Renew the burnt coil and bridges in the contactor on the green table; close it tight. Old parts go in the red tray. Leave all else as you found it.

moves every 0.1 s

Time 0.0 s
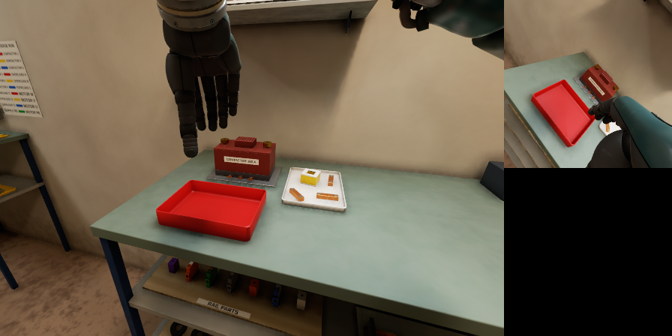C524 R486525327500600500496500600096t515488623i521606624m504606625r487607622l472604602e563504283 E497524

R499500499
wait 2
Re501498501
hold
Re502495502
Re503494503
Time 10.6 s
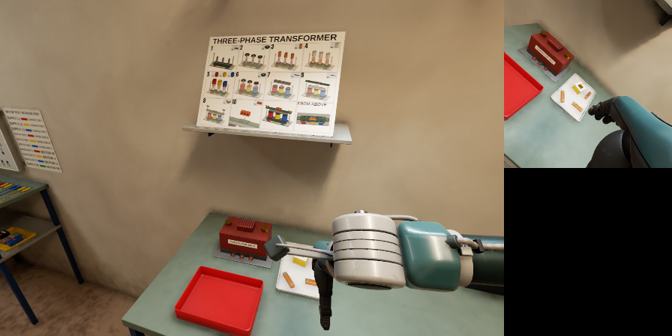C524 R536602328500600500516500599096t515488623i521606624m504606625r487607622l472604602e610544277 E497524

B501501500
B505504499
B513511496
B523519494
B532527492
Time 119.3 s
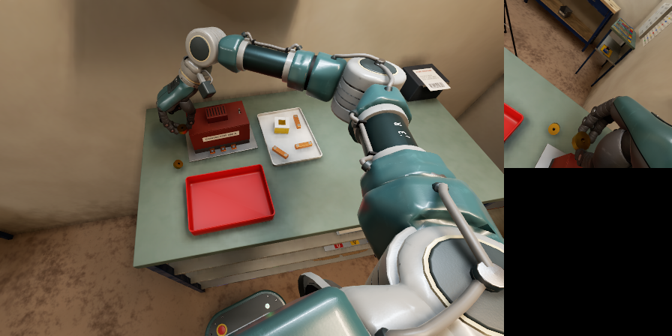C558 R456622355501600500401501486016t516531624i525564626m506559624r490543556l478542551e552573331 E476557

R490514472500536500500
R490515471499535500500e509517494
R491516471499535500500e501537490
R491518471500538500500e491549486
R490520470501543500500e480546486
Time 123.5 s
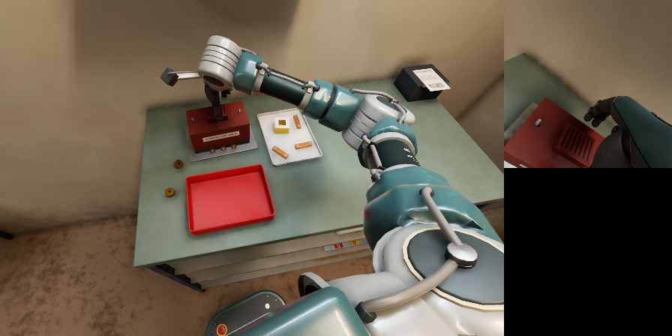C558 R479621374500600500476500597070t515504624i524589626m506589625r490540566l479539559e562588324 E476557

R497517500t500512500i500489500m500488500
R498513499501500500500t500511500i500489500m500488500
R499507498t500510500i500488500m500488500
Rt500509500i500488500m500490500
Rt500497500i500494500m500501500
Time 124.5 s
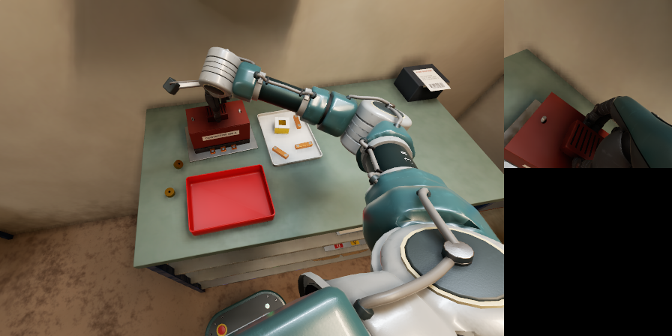C558 R478625374500600500476500597038t515520624i523573625m505573625r490540563l479539557e561590323 E476557

R499466499l501501498
R499461498r500500497l501501498
R500461498500499500500r500500497l500500498
R501462499e499482507
R506466499r500501497l500500498
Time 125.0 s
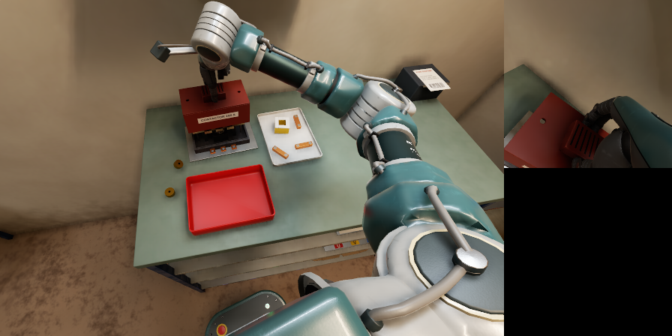C558 R478605374500600500475500597038t515520624i524572625m506572625r490540559l479540553e560582326 E476557

R516471498
R532480497
R547488497500501500500r499501499l500501499
R555496496
R556501496
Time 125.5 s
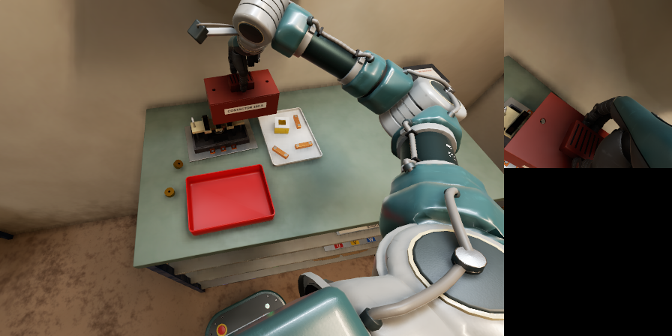C558 R497598373500600500476500597038t515520624i524572625m506572625r490541557l478541552e576578322 E476557

R555505496500501500500r500502499l500501499e550490472
R554506497e550486468
R555507497
R555509497
R555510496500501500500
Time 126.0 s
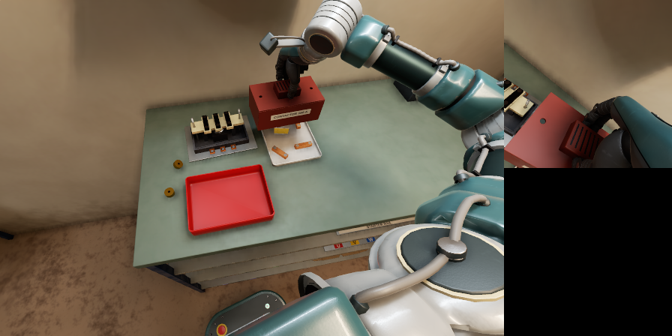C558 R526602372500600500476500597038t515520624i524572625m506572625r490543556l478542551e601570305 E476557

R554511496
R554512496
R554514497500501500500
R553515497
R553516497
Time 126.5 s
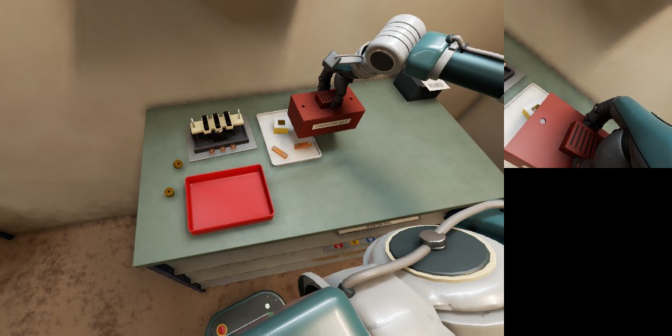C558 R555610371500600500478500597038t515520624i524572625m506572625r490543556l478542551e615553285 E476557

R553517497
R552519497500501500500e506479479
R550522496e504486484
R548524496e502491490
R541527497e501497496
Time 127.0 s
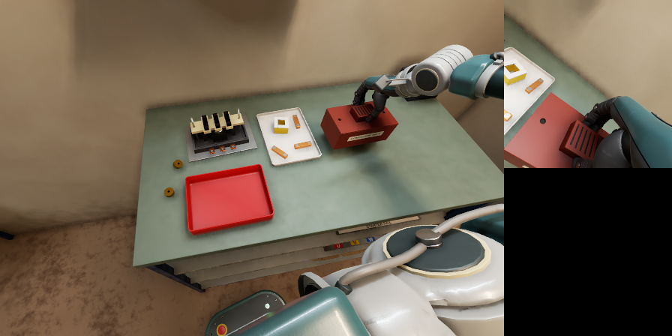C558 R585623369500600499478500598038t515520624i524572625m506572625r490543556l478542551e617542275 E476557

R532530498501501499500
R517528498
R506522498
R499511498
hold
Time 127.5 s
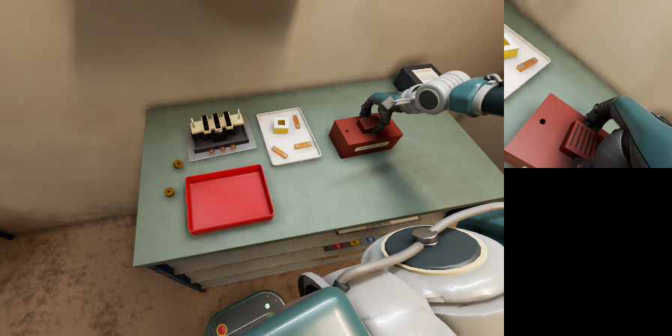C558 R592633369500600500479500598038t515520624i524572625m506572625r490543556l478542551e617545277 E476557

hold
Rt506541484i497477493
R499503497t504532490i497483495m500483494
Rt501511498i499494499m500494499
Rt499500500i501500500m500501500
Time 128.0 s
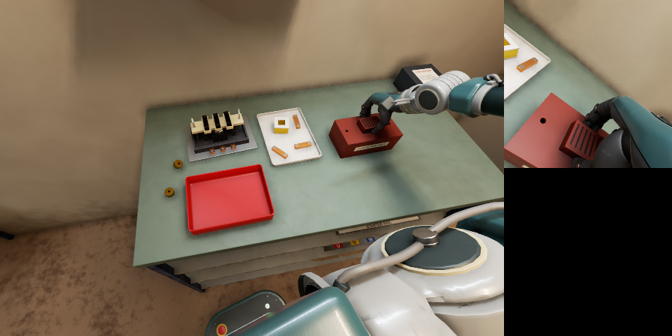C558 R592633370500600501479500598039t515519624i524573625m506573625r490543556l478542551e617545277 E476557

Rt499499500i501501500
R498500498t500499500i500502500m500502500
R498490498t500499500i500502500m500502500
R496479498t500494500i500505500m500506500r500499501l500499501
R487472499t500490500i500510500m500511500r500499502
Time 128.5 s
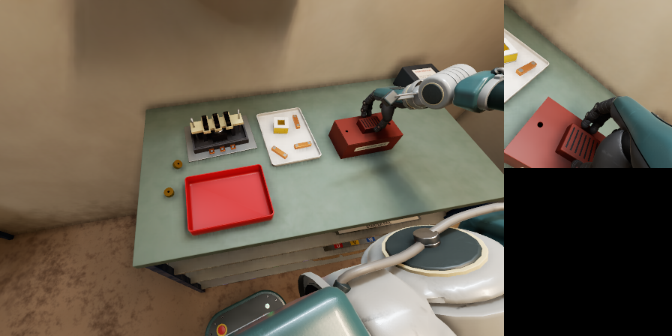C558 R591628369500600500479500598049t515514624i525577625m506578625r490543556l478542551e617543276 E476557

R475473499t500487500i499514500m500515500r500498506l500499504
R460480501500499501500t500486500i499517500m500516500r500499504l501498506
R448488502t500489500m500512500r500497504
R443494503m500506500r500499505l500500503
R442497503l500500502
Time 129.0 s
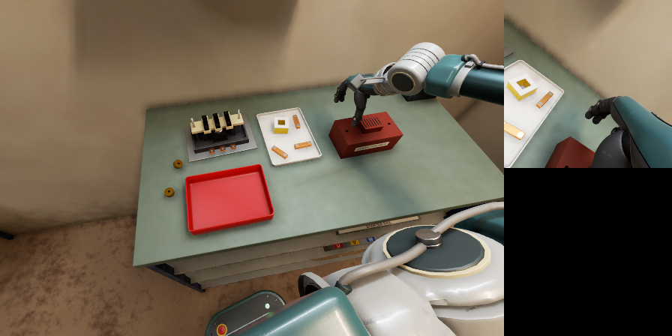C558 R570621371500600500478500598083t515498624i524596626m506596625r490539562l478540557e617547280 E476557

R442499502500499500500
R442500502r500500502l501499502
R443502502r500500501
R443503502
R443504502500499499500
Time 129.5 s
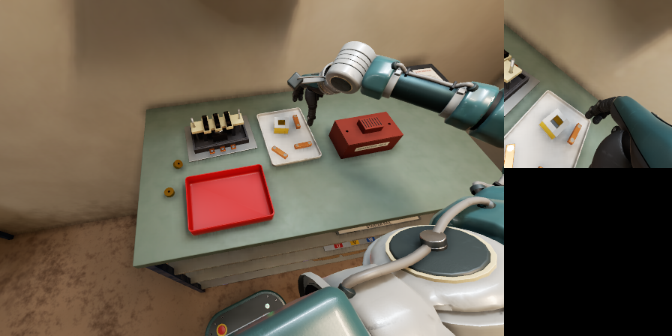C558 R537622373500600500477500597084t515497624i524596626m506596625r490540566l479539559e609566295 E476557

R443504502
R443505502500499500500e465530531
R443506501e462525530
R443506502
R444506502
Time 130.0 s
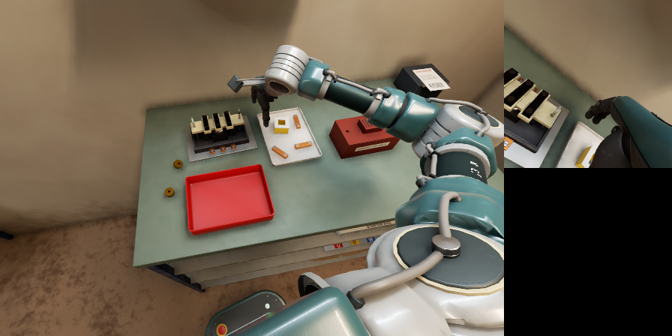C558 R511625375500600500477500597084t515497624i524596626m506596625r490540566l479539559e589582312 E476557

R445507502500499500500
R448506501
R458505500
R471503500
R486502500
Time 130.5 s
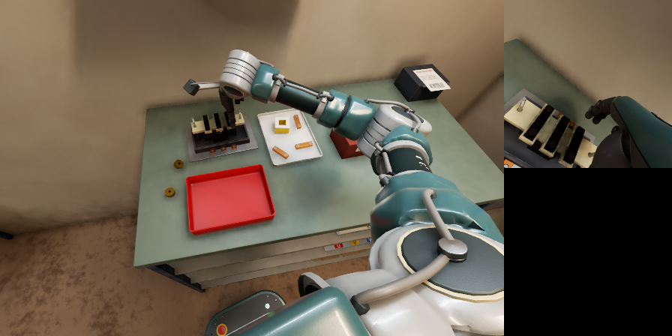C558 R486628376500600500476500597084t515497624i524596626m506596625r490540566l479539559e570590320 E476557

hold
hold
hold
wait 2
Ri500501500m500499500
Rt500498500i498503500m499486498
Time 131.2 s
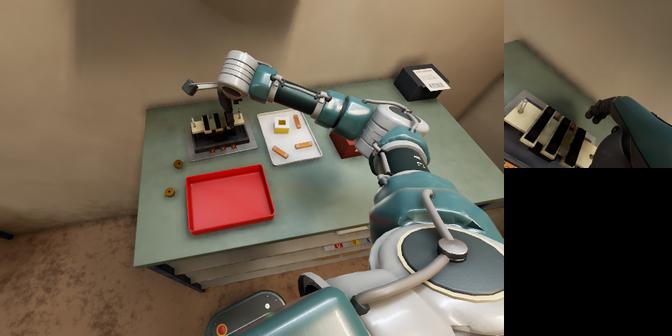C558 R486628377500600500476500597084t515497624i524596626m506596625r490540566l479539559e568590321 E476557

Rt500495499i495506499m499460482
Rt500492499i493508499m499453463
Rt500493499i493506499m501464453
Ri498504499m501485467
Ri498501500
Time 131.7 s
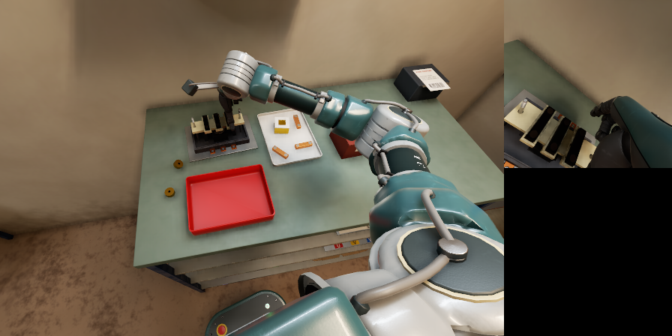C558 R486628377500600500476500597072t515489623i516606624m505545583r490540566l479539559e568590321 E476557

Rm500499495
Rm500500498
R498502498t500505501i499495501
R498507499t500510501i500489501
R498511499500500499500t500511501i500484501
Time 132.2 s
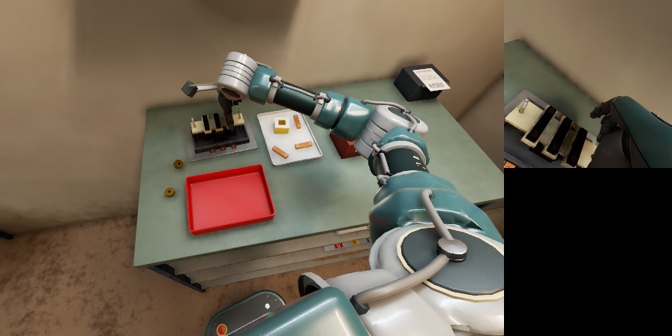C558 R486630377500600500476500597064t515493624i515600625m506544574r490540566l479539559e568591320 E476557

R498510498t500513500i500486500
R499507498t500512500i500487500
Rt500512500i500487500
R500500499t500513500i500494500
Rt500501500i500499500
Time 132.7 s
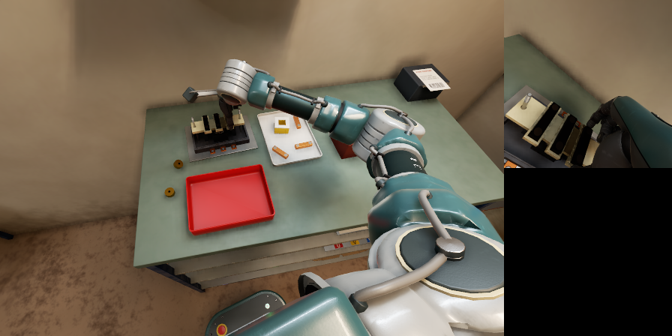C558 R486633377500600500476500597037t515511624i515581625m506544574r490540566l479539559e568592320 E476557

Rt500502500i500496500m500500499r500500499l500500499
Rt501504500i501493500m500500497r500500497l500500498
Rt501507500i501492500l500500497
Rt501508500i501492500m500500497r500500497
Rt500509499i500491499m500500497r500500497l501501498
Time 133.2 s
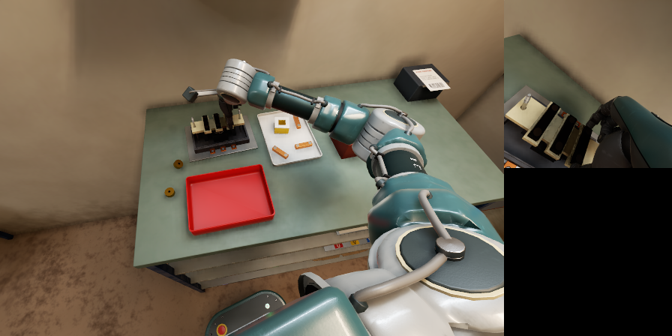C558 R486633377500600500476500597035t515512625i515579625m506544571r490540563l479539557e567592320 E476557

Rt500510499i501489499m500500497r500500497l501501498
R499499498t500511499i501487499m500500497r500500497l501501498
R499496498t500512499m500500497r500500497l500500498
R500491496
R500485492t501512499i501487498m500500497r500501498l500500498
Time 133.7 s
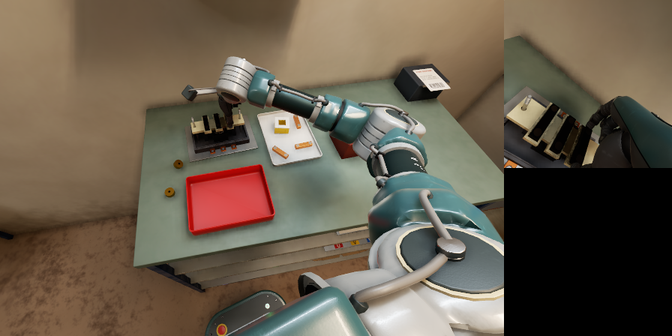C558 R486631376500600500476500597034t515512624i515578626m506544566r490540559l479540554e568592320 E476557

R501485481e507494500
R502490465500501500500e512498496
R503497453i501488498m500501498r499501498l500501499e513502493
R503502447500501500500e512506491
R503507446e510507491
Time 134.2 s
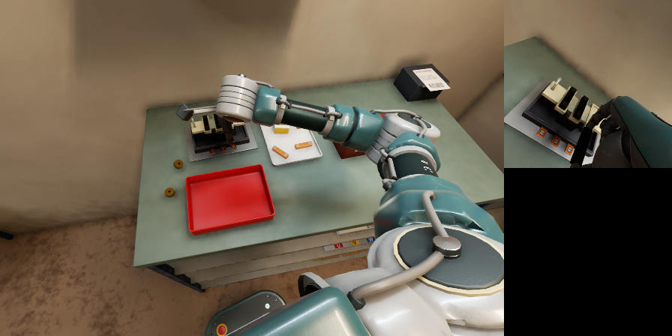C558 R487628355500600500477499597034t515512625i515578625m506545563r490541557l478541552e573592318 E476557

R503512446500502499500r500502499l500501499
R504515447
R503516448499501500500
R503519449499501500500
R503523450
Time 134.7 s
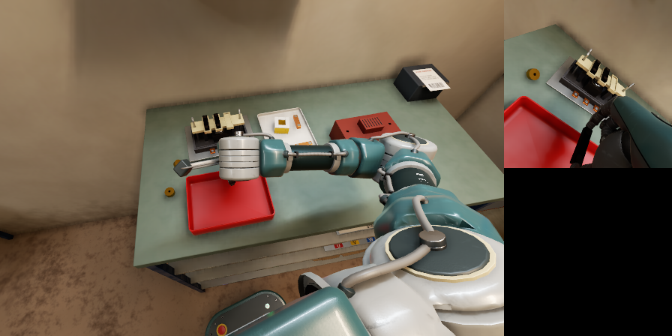C558 R488636331500600500479500598034t515512625i515578625m506545563r490543556l478542551e575599312 E476557

R502526458500501499500e500516488
R501528470e500513489
R500526483e502510491
R500523492e504507492
R500516498e504503495
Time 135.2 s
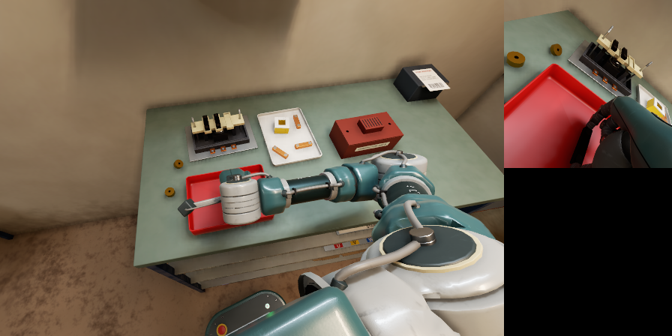C558 R489651317501600500480500598034t515512625i515578625m506545563r490543556l478542551e575607307 E476557

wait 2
R499502499t500510499i501491499
Rt500503500i500497500
Rt500499500i500501500
R500501499t500499500i500501500
R500492499t500498500i500502500
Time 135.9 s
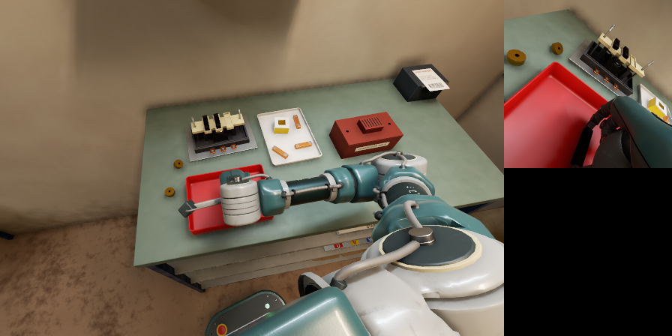C558 R489651317501600500480500598037t515510624i514579625m506545563r490543556l478542551e575607306 E476557

R499481501t500498500i500503500
R497470511t500495500i500507500m500500502r500499501l500499501
R494465521t500490500i500512500m500499506r500499502l500500503
R492466531500499500500t500488500i500514500m500500506r500498506l500499504e496481517
R491470538t501492500m500500506r500499504l501497504e496480517
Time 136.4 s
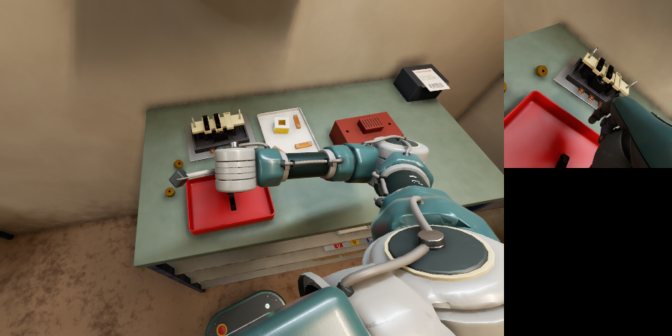C558 R487635328501600500479500598055t514498625i514593625m506544569r490541560l478541554e573602312 E476557

R491475542500499500500m500500505r500497504l501498505e496482515
R490479544500499500500i501502500m500499505r500498503l500500503e494486512
R489483545r500499503l500501503e492487511
R489486546501499501500l500500502
R489489546501498501500
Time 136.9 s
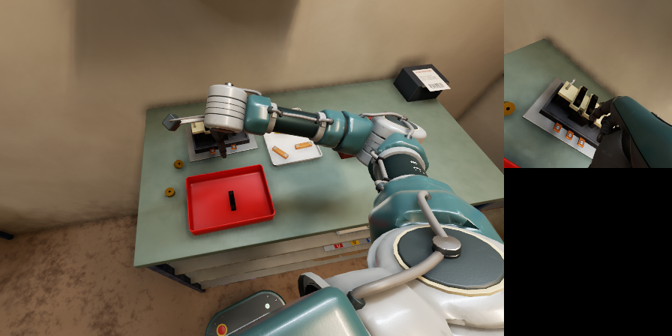C558 R482627350500600500478500598058t515497624i515596625m506543574r490539564l478540559e569594319 E476557

R489492547r500501501
R489497545r500501501
R490501542501499500500r500501501l501500500
R493508529r500500501
R496511516r500500501
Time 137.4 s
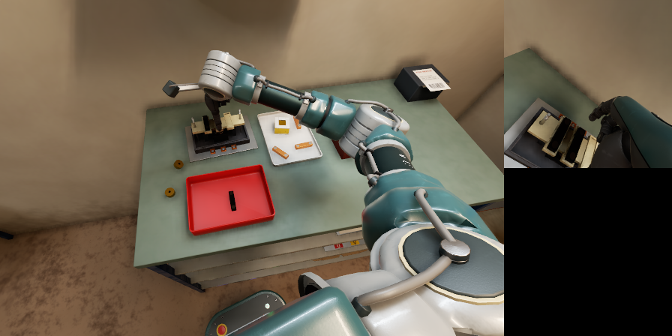C558 R478627373500600500476500597058t515497625i515596625m506543574r490540565l479539559e561592322 E476557

R498509505
hold
hold
hold
R500505499t500502500i500497500e502499500
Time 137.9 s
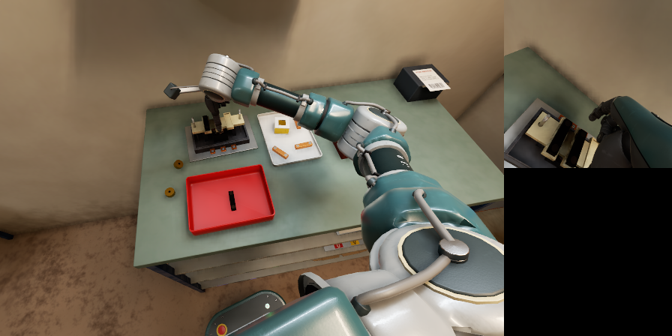C558 R477629374500600500476500597058t515497625i515596625m506543574r490540566l479539559e561593322 E476557

R501510498500501500500t500508500i500491500
R501511498t500512500i500487500
R500509498t500511500i500488500
Rt500511500i500488500
R499501498t500510500i500495500
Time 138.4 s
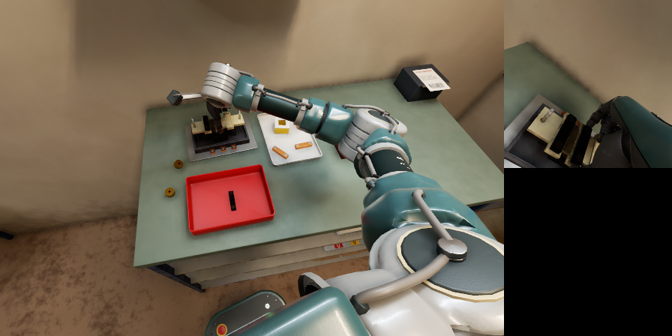C558 R478633374500600500477500597036t516511625i515581625m506543574r490540566l479539559e561594322 E476557

R499500498t500499500i500498500
Rt500503500i500494500m500500499r500500499l500500499
Rt500506499i501489499m500500497r500500497l500500497
hold
R499498498t500510499i501487499m500500497r500500497
R500494497t501512499i501487499m500500497r500500497l501501498
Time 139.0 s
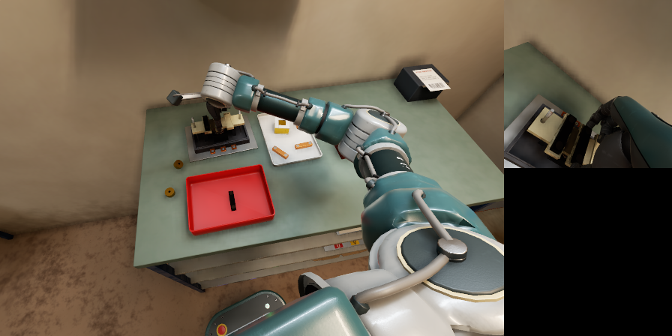C558 R478633374500600500477500597034t515512624i515579625m506543571r490540563l479539557e561594322 E476557

R500488494m500500497l501501498
R501484488i501487498m500500497r500500497l501501498
R502486474500501500500m500500497r500500497l500500498
R503492460
R504499451500501500500m500500497r500501498l500500498
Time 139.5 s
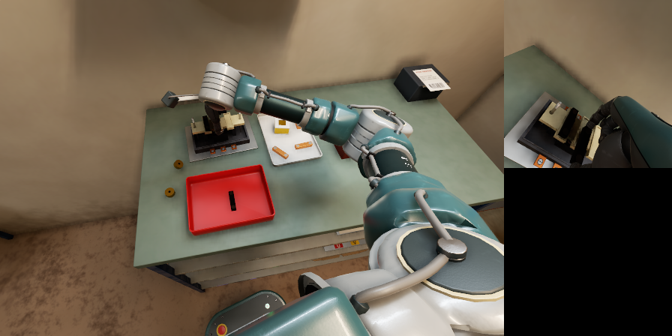C558 R478627364500600500477500597034t516512624i515578625m506543567r490540559l479540554e564594321 E476557

R504505448e510507493
R504510448500501499500e508508493
R504514448t500512499m500501498r499501499l500501499
R504516449499501500500
R504518449499502500500
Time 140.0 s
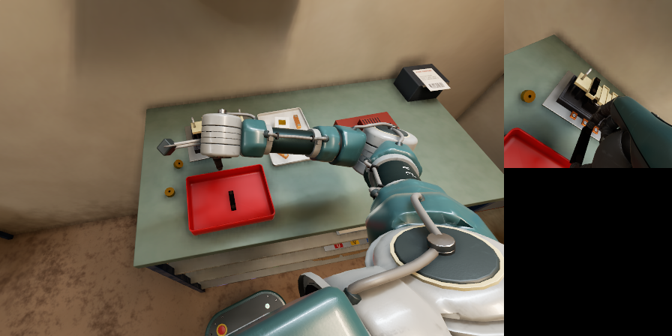C558 R480632340500600501479499598034t515512624i515578625m506544564r490541557l479541552e568599316 E476557

R504521451m500501499r500501499l500501499
R503524455e500517487
R502527466e501514488
R501527478e502512489
R500525489e503508491
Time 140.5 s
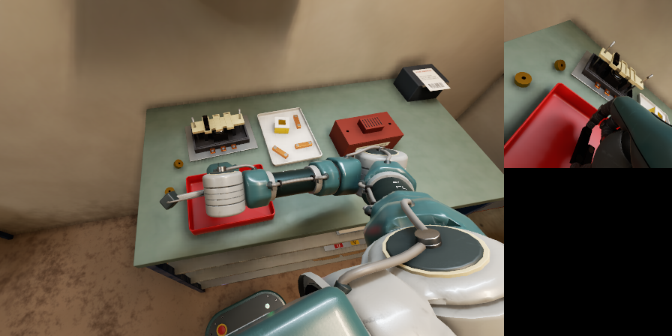C558 R482646318500600500480500598035t515512625i515578625m506545562r490542556l478542551e568608310 E476557

R500520496e503505493
R500511499e502502496
R500503499500501500500e501500500
hold
hold
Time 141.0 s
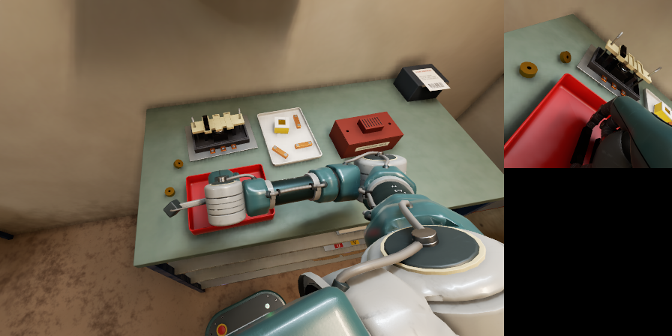C558 R482651317500600500481500598035t515512624i515578625m506545562r490542556l478542551e568610308 E476557

Rt501509499i501491499r500501500
Rt500503500i500497500
Rt500499500i500501500r500499500
R500500499t500499500i500501500r500499500
R500492499t500498500i500502500
R500480500t500498500i500503500
R498465505t500495500i500507500m500499502r500500501l500499501
R496458511t500490500i500512500m500499505r500498503
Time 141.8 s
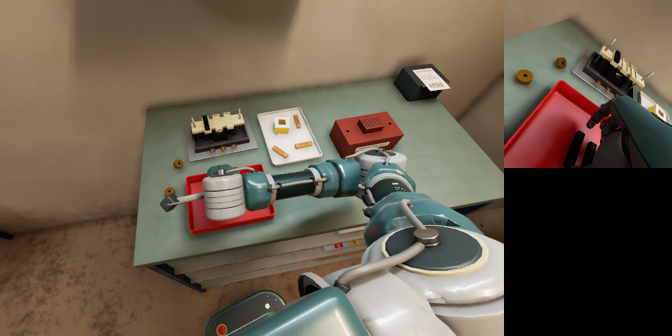C558 R482643318500600500481500598041t515508624i515582625m506545563r490542556l478542551e567608310 E476557

R493458521500499500500t500488500i500514500m500499506r500499506l500499504e492481518
R491463531t500492500m500500506l501498506
R490472540500499500500m500500506r500500503
R489480544500498500500m500500505r500500502l500500503
R488487546r500500502l500500502
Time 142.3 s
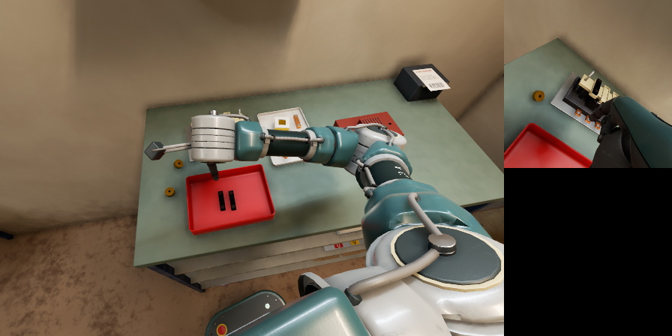C558 R478626336500600499479501598058t515497624i515596625m506544572r490540562l478540557e563599318 E476557

R488492547501499500500m500500502r500500502e494487509
R488497548501499500500r500500502e492489508
R488501548501499500500r500500502e490492507
R488505547l501499501e488495506
R489507543501499501500e488496505
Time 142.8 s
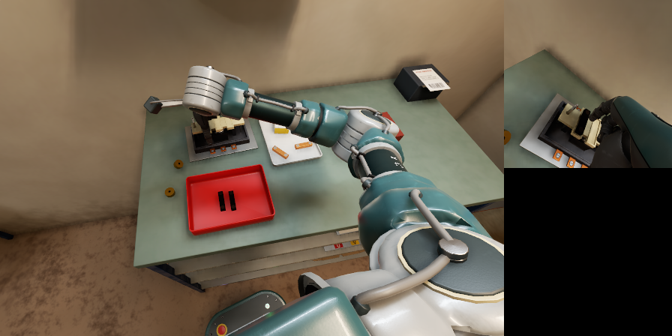C558 R472625362501600499477501597058t515497624i515596625m506544574r490540566l479539559e557594323 E476557

R491508533
R494509521501499500500
R497506509
hold
R500500498
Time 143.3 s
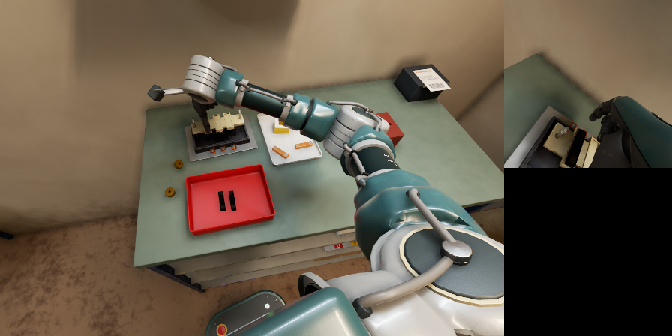C558 R469628372500600500476500597058t515497624i515596625m506544574r490540566l479539560e554594323 E476557

hold
hold
hold
R499504499t500505500i500494500
R499509498t500511500i500488500
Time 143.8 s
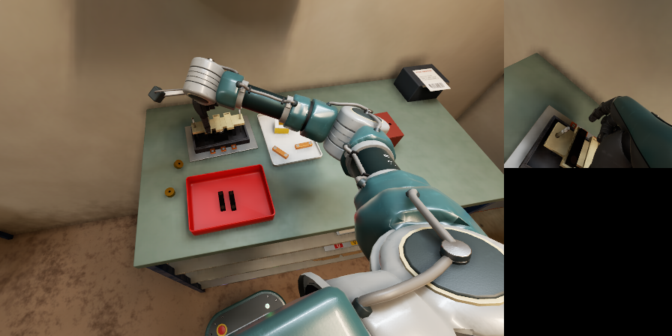C558 R470630373500600500476500597054t515500625i515593625m506544574r490540566l479539560e554594323 E476557

R499511498t500511500i500487500
R499509498t500511500i500488500
R499505498t500511500i500493500
Rt500510500i500495500
R500500499t500497500i500499500
Rt501500500i501495500
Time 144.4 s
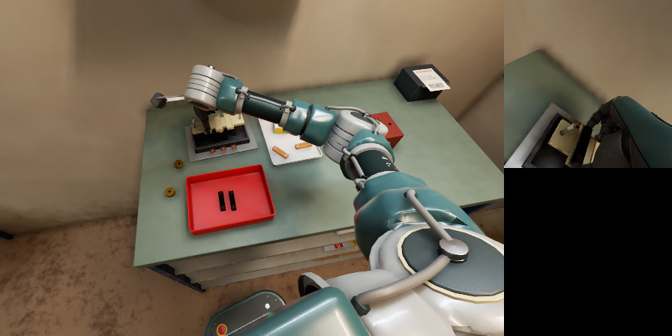C558 R469633372500600500476500597035t515512625i515581625m506544574r490540566l479539560e554596323 E476557

Rt501505499i501490499m500500497r500500498l500500498
Rt501511499i501488499r500500497
R500497498m500500497l501500497
R500494497t500512499i501487499m500500497r500500497
R501488494t500512499m500500497r500500497l501501497
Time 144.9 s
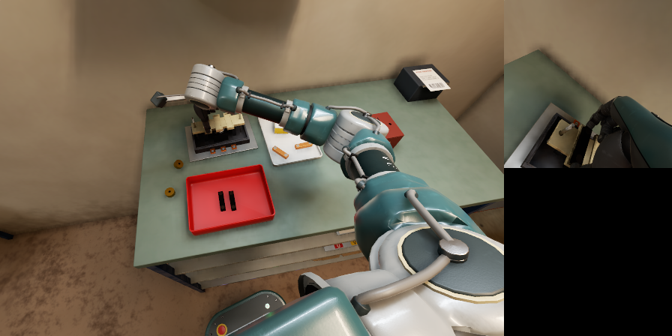C558 R470632372500600500476500597034t515512624i515579625m506544571r490540563l479539557e554595323 E476557

R504484488m500500497
R512486476m500500497r500500497l500500498
R519493463500501500500m500500497r500500497l500500498e524500494
R523500455e528503490
R524505452500502500500m500500497r500501498l500501498e528505488
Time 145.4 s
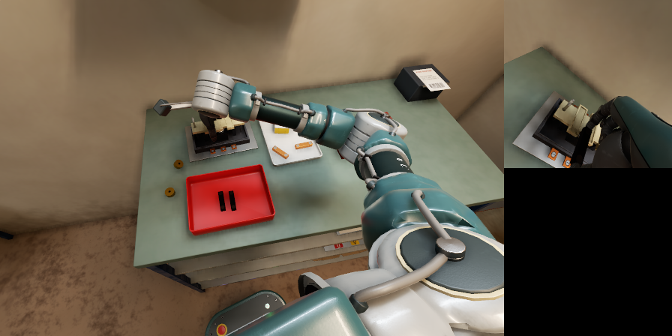C558 R477627358500600500477499597034t515512624i515578626m506544566r491540559l479540553e563595320 E476557

R523510451e527506486
R523513452
R523515453499501499500m500501499r499501499l500501499
R523518453500502499500
R522521455
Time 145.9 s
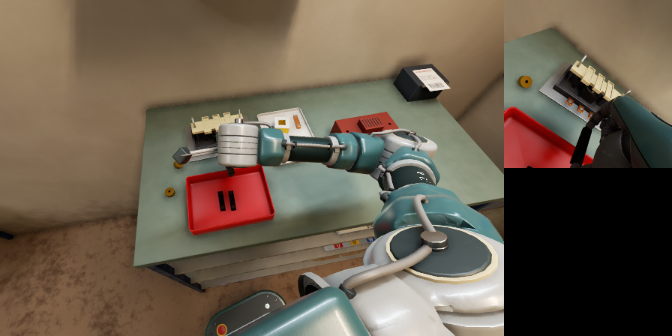C558 R489634333500600501480499598034t515512624i515578626m506545563r490541557l479541552e576599312 E476557

R520524458499501500500r500501499l500501499
R515527468499501500500e517505484
R510528478e512504488
R504525489
R501520496
